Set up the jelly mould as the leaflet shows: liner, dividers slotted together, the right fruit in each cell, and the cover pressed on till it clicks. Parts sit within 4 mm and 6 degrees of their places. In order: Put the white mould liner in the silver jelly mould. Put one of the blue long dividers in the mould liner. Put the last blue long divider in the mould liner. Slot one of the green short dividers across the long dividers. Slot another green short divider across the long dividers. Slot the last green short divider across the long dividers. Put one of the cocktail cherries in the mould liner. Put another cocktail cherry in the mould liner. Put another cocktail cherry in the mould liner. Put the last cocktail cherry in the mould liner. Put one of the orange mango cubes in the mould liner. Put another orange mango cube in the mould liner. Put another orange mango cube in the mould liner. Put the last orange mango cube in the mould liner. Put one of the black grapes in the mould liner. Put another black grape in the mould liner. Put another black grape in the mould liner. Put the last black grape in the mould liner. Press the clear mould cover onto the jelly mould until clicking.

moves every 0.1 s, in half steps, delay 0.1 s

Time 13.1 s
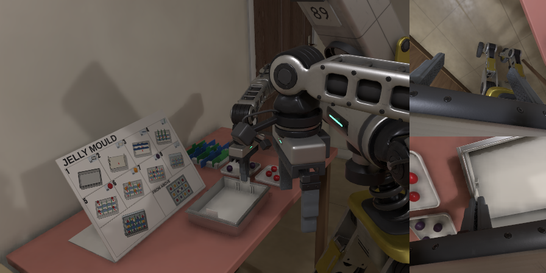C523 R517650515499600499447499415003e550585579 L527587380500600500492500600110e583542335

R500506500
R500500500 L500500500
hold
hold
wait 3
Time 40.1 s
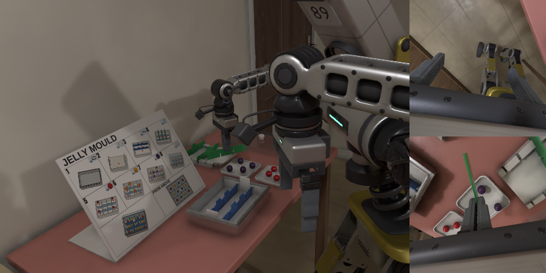C523 R505640549500600500469500595002e569580584 L527587380500600500492500600110e583542335

R514500378498574500500e427506487
R514500378498574500500e416502479
R515500383500572500500e408500469
R512500397500562498500
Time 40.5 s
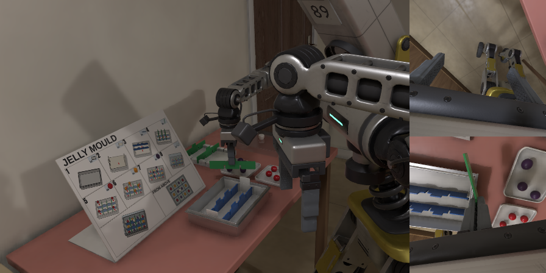C523 R508640523500600500523500597002e554582581 L527587380500600500492500600110e583542335

R510500412498550498500
R507502438498532500500
R504504464498516500500
R503504484
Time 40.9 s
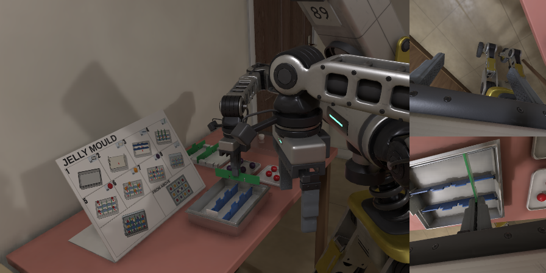C523 R510640506500600500552500586002e538583573 L527587380500600500492500600110e583542335

hold
hold
hold
R497520504
R495538503502500500500
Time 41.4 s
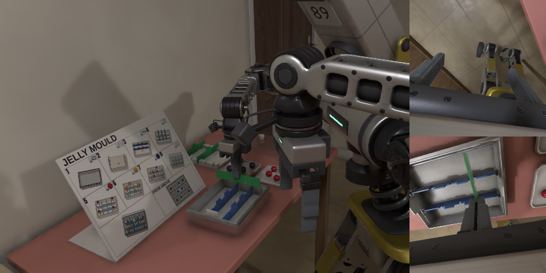C523 R510640505501600499553501585002e536583572 L527587380500600500492500600110e583542335

R495538503
R498526502
R500514500
hold
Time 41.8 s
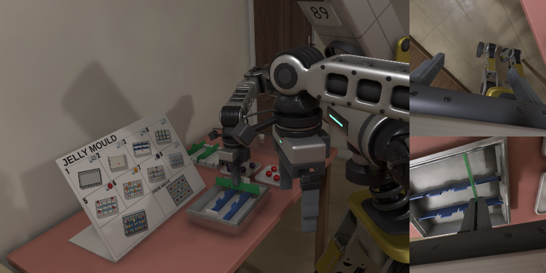C523 R509648505501600500553500585002e536586572 L527587380500600500492500600110e583542335

hold
hold
R500502500
R500506498
R500510498
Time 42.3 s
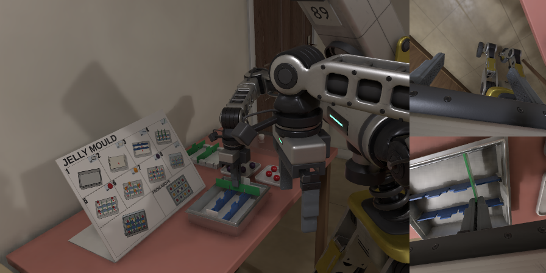C523 R509649505501600500553500585002e536586572 L527587380500600500492500600110e583542335

R500512500
R500512500
R502510500
R502510498
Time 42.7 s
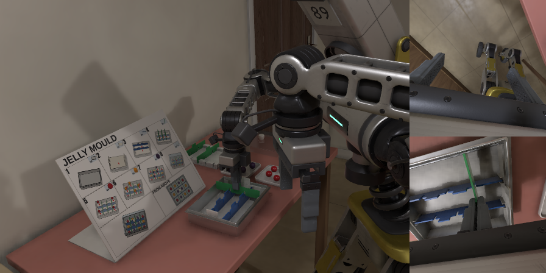C523 R509651505501600500553500585002e536587572 L527587380500600500492500600110e583542335

R500512500
R500512500
R500512500
R500512500
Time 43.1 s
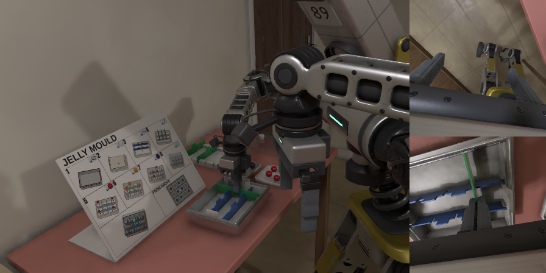C523 R510654505501600500553500585002e535588572 L527587380500600500492500600110e583542335

R500510500
R500510500
R500512500
R500510500
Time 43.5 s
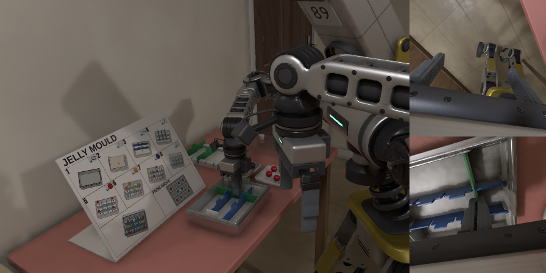C523 R510656505501600500553500585002e535589571 L527587380500600500492500600110e583542335

R500500500
hold
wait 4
R500500500500500500513
hold
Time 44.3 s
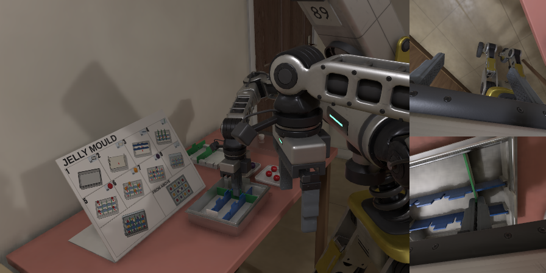C523 R509656505501600500553500585002e535589571 L527587380500600500492500600110e583542335

hold
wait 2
R500494500
R500486500
R500468500
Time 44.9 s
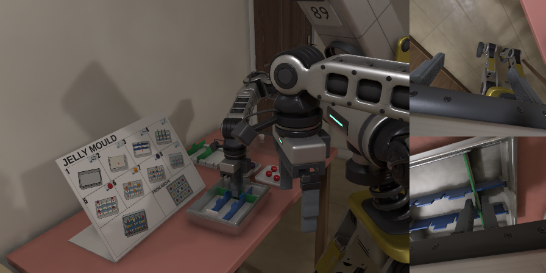C523 R510656505501600500553500585015e535589571 L527587380500600500492500600110e583542335

R500448500500498500503
R493446527500486500500
R481458570500468500500
R472474601500452500500
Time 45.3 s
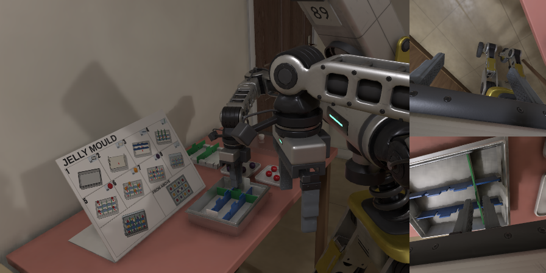C523 R509647507500600500549500587018e538586573 L527587380500600500492500600110e583542335

R470490610500442500500
R470498612500438500500
R469500614500438500500
R469500616500438500500
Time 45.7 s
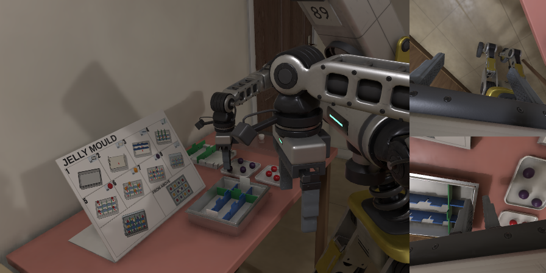C523 R503643530500600499511501599018e554583581 L527587380500600500492500600110e583542335

R469502614500436500500
R467502614502436502500
R467500614502438502500
R469500614500438502500
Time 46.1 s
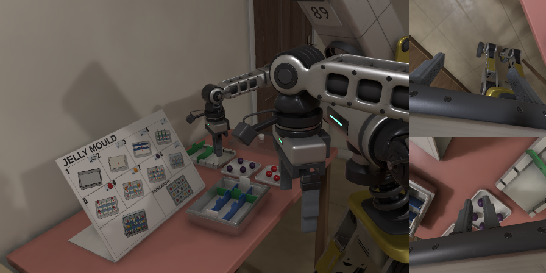C523 R496643555500600499465501594018e562582583 L527587380500600500492500600110e583542335

R470502612500438500500
R472506603502444500500
R475510585502452502500
R481514560502468502500
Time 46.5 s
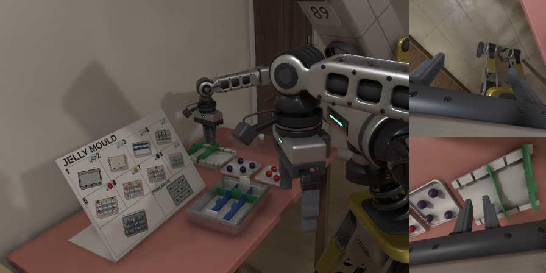C523 R489644580501600499428501570018e561582583 L527587380500600500492500600110e583542335

R490516535502484500500
R495512515
hold
R498502500
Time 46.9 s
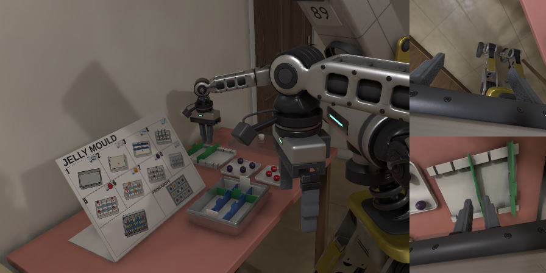C523 R487647589500600499419500558018e558583582 L527587380500600500492500600110e583542335

hold
hold
hold
R502514498
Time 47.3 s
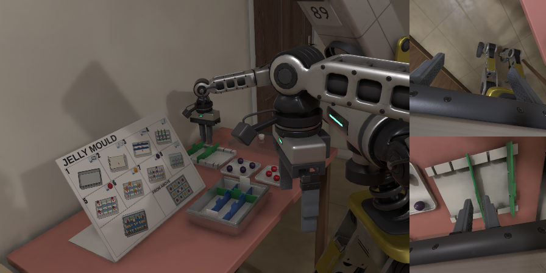C523 R487647589500600500419500558018e558583582 L527587380500600500492500600110e583542335

R502530498
R502536500
R500534500
R500528500
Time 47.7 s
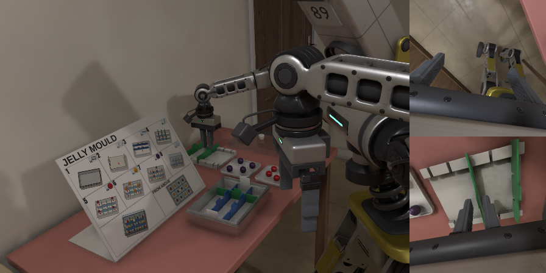C523 R487653589500600500419500558018e558584582 L527587380500600500492500600110e583542335

R500520500
R500510500e496496501
Re498490502
hold
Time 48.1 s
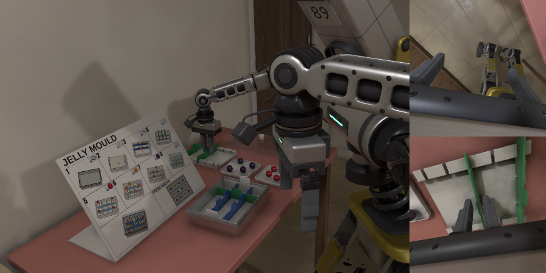C523 R487657589500600500419500558018e557584582 L527587380500600500492500600110e583542335

R500500500500498500482
hold
hold
hold
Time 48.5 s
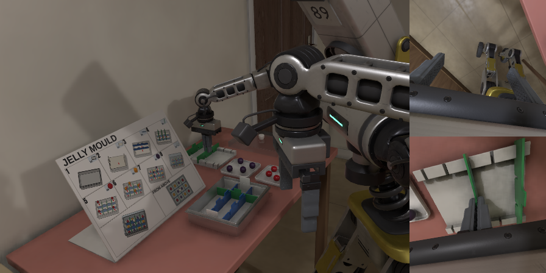C523 R487656589500600500418500557002e556583582 L527587380500600500492500600110e583542335

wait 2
R502490500
R502478500
R500464500
R501450494500504500500
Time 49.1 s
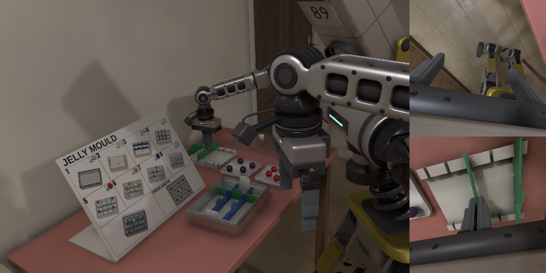C523 R487653589500600500418500557002e557583582 L527587380500600500492500600110e583542335

R515440470500518500500
R533440443500532500500
R547460417500544500500
R554482400498552500500
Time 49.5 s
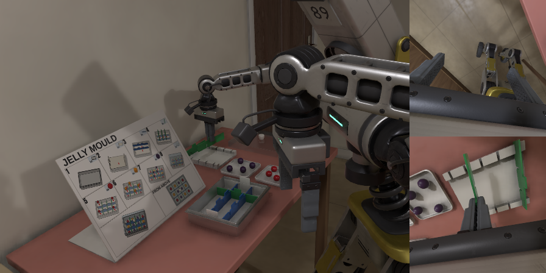C523 R492641580499600500429499570002e563581583 L527587380500600500492500600110e583542335

R554496392498554498500
R548500389498554498500
R541502385498554500500
R535502382498556500500
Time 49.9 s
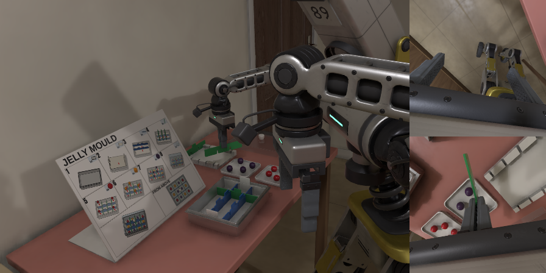C523 R503640557499600501462499593002e570581584 L527587380500600500492500600110e583542335

R525502381498556498500
R516502379498554498500
R504502377498554500500
R495500379500554500500e396506467 Le500500500
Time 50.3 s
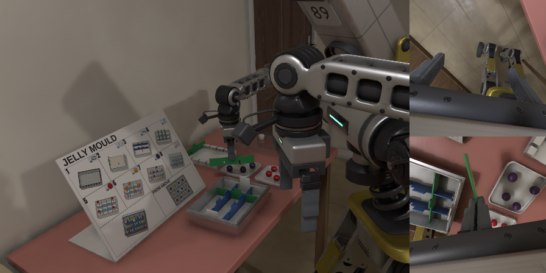C523 R508640531500600500503500600002e561582583 L527587380500600500492500600110e583542335

R487500380500556500500e386506453
R482500383500554500500e388506443
R484502398498546500500e407506443
R485502416498536500500
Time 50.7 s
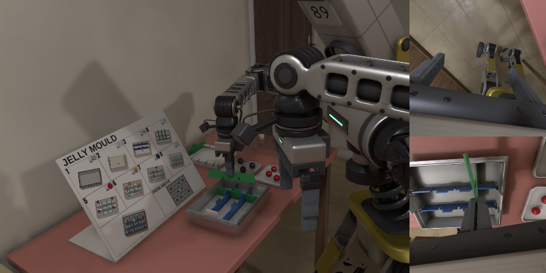C523 R505640505500600501541499591002e537583573 L527588380500600500492500600110e583542335

R488502443498522500500
R494504466
R499502486500502502500
R499500496
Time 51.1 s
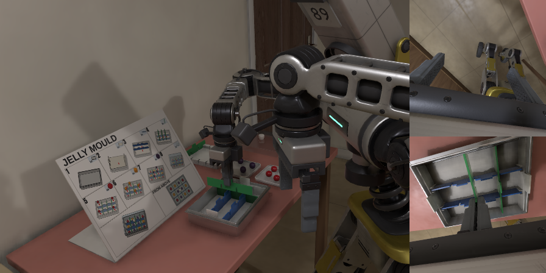C523 R503641494500600500553500585002e525584563 L527587380500600500492500600110e583542335

hold
hold
hold
R500518502
R499536504
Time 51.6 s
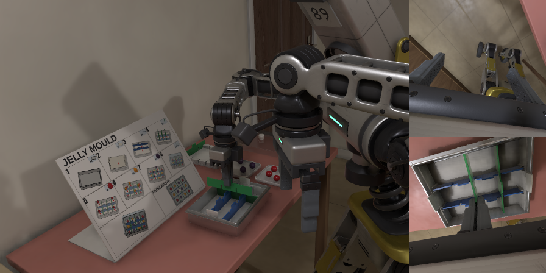C523 R503641494499600500553500585002e524584563 L527587380500600500492500600110e583542335

R500536502
R500526500
R500514500
hold
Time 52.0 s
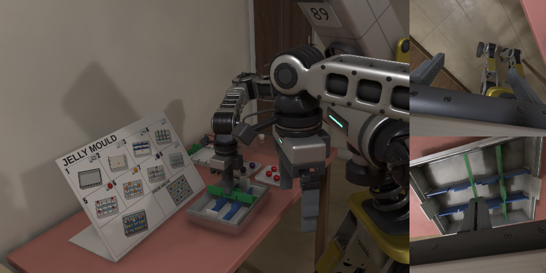C523 R503648494500600500553500585002e525587563 L527587380500600500492500600110e583542335

hold
hold
R500502498500500498500
R500506498
R500510498
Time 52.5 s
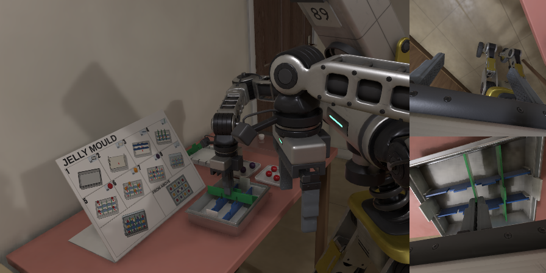C523 R503648494500600500553500585002e525588563 L527587380500600500492500600110e583542335

R500512500
R500512500
R502512500
R502512498
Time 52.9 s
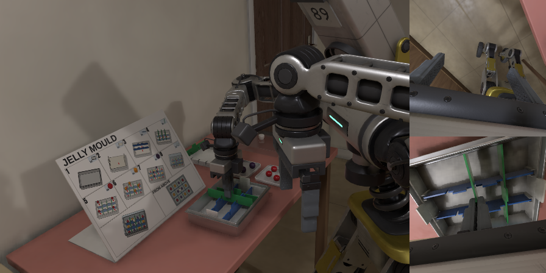C523 R503651494500600500553499585002e524589563 L527587380500600500492500600110e583542335

R500512498
R500510500
R500510500
R500512500
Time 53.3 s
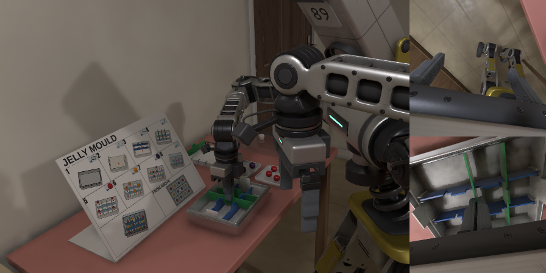C523 R503653494501600500553499585002e524590562 L527587380500600500492500600110e583542335

R500512500
R500512500
R500510500
R500508500
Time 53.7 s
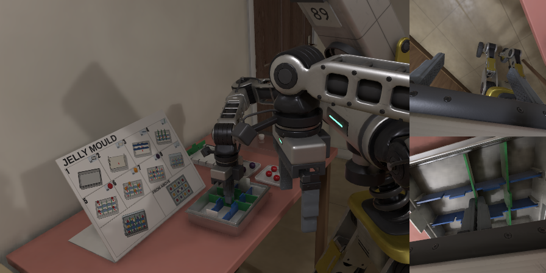C523 R503656494500600500553499585002e524591562 L527587380500600500492500600110e583542335

R500506500498498500500
hold
hold
R500502500500500498513
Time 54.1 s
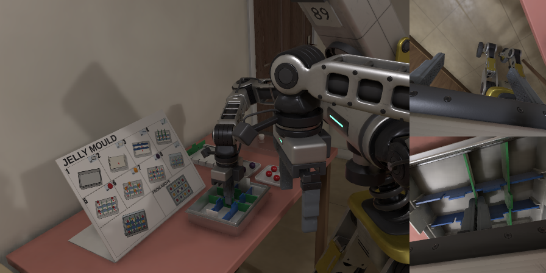C523 R503656494500600500553500585002e525591562 L527587380500600500492500600110e583542335

R500498500
R500490500498500500500
R500478500
R500460500
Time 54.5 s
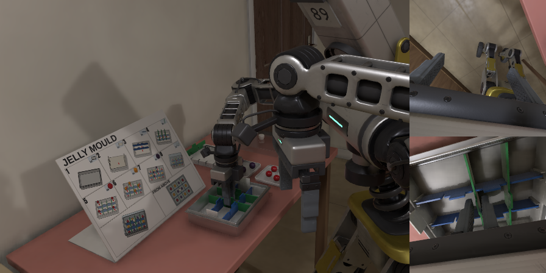C523 R503656494501600500553500585015e525591562 L527587380500600500492500600110e583542335

R497440504500498500503
R491422525500486500500e517458521
R485414552500470500500
R477438585500460500500
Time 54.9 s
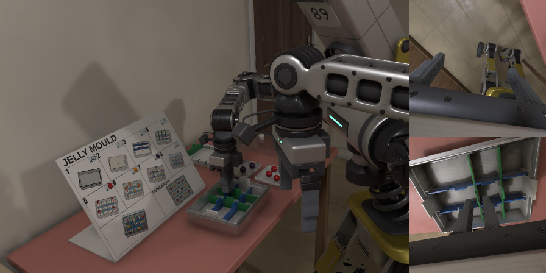C523 R502643496500600499549501587018e526585565 L527587380500600500492500600110e583542335

R469470608500456500500
R466492620500454498500
R466500622502452500500
R466502622502450500500
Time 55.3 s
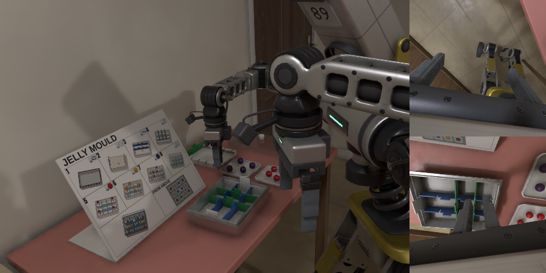C523 R496634518501600499519501598018e540582575 L527587380500600500492500600110e583542335

R464500622500452500500
R464500620500452500500
R466502620502452500500
R466502620502452502500
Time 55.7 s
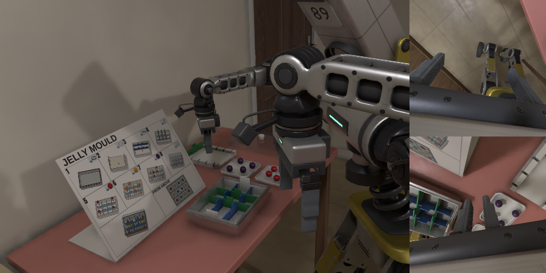C523 R488634544501600499483501599018e551582580 L527587380500600500492500600110e583542335

R464500622500452502500e504496503
R462500621500450500500e490494498
R462502619502450500500e477496492
R465510618502452500500
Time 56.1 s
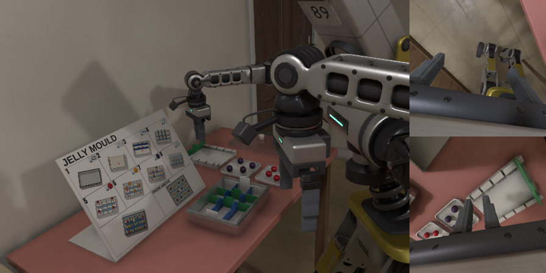C523 R480634571501600499449502586018e552581580 L527587380500600500492500600110e583542335

R466518612502454502500
R472538588502458502500
R481554562502466500500
R488550532502480500500
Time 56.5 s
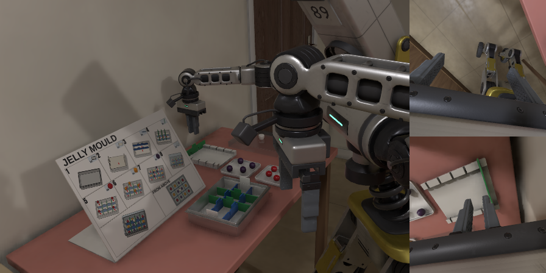C523 R474639595501600499424501565018e543582577 L527587380500600500492500600110e583542335

R492536511
R496518499
R498506498
hold
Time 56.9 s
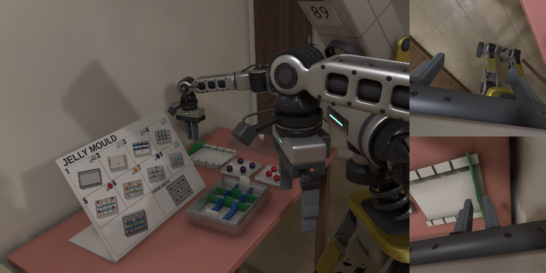C523 R472647599501600499418501558018e540585574 L527587380500600500492500600110e583542335

hold
R500514500
R500530500500498502500
R500536500
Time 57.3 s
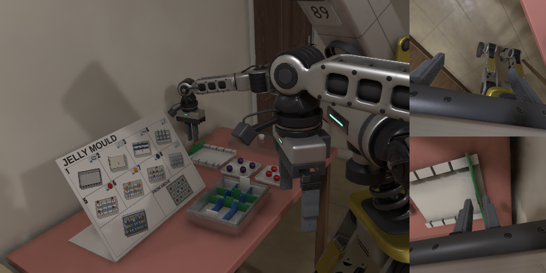C523 R473649599500600500418501558018e540585574 L527587380500600500492500600110e583542335

R500534500
R500528498
R500520500
R500510500502500500500
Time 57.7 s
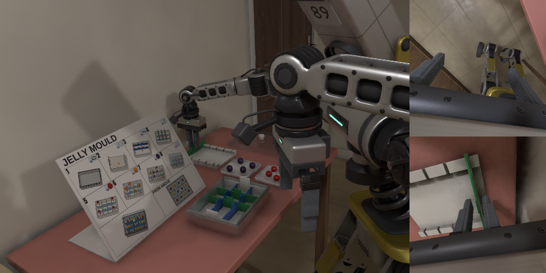C523 R473656599500600500418500557018e539588574 L527587380500600500492500600110e583542335

hold
hold
R500500502500500500482
hold
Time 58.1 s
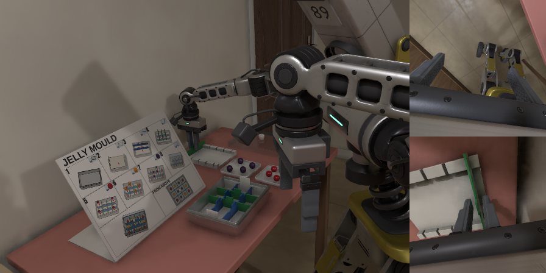C523 R473657599500600500418499557018e539588574 L527587380500600500492500600110e583542335

hold
hold
hold
hold
R500490498
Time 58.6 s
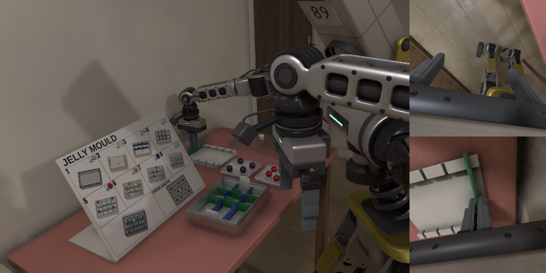C523 R473657599500600500418500557002e539588574 L527587380500600500492500600110e583542335

R500478500
R500462500
R500446498500502500500
R506424489500512500500
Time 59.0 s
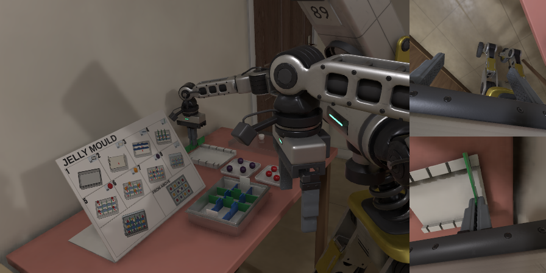C523 R473651599500600500418499557002e540587574 L527587380500600500492500600110e583542335

R513410474498522500500
R528420448498530498500
R542444424500536498500
R549472409500538500500
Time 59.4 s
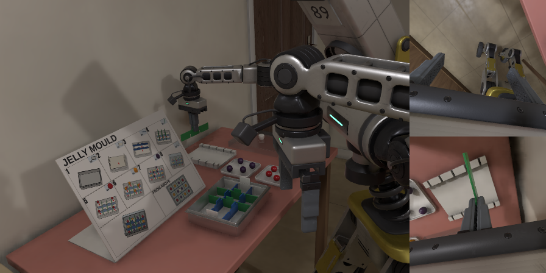C523 R477634591500600501430500571002e546582578 L527587380500600500492500600110e583542335

R552492404498538500500
R550500399498538498500
R547502397498538498500
R541502394498538500500
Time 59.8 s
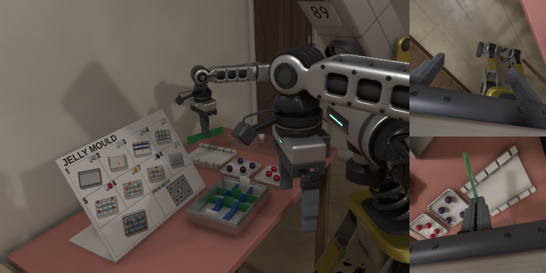C523 R488631570500600501453499588002e558581582 L527587380500600500492500600110e583542335

R537502393498538500500
R532502390498538498500
R528502387498538498500
R522502388498538500500e457494488 Le502500500
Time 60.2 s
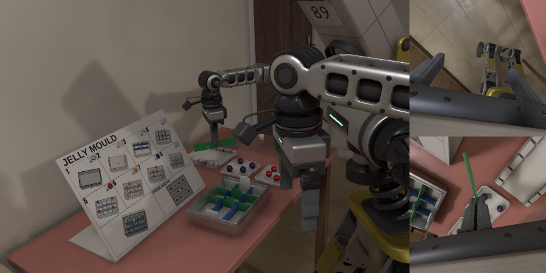C523 R495631546500600501480499598002e559581582 L527587380500600500492500600110e583542335

R516500389498540500500
R508498388498540500500
R506502387498538500500
R500502388498538500500
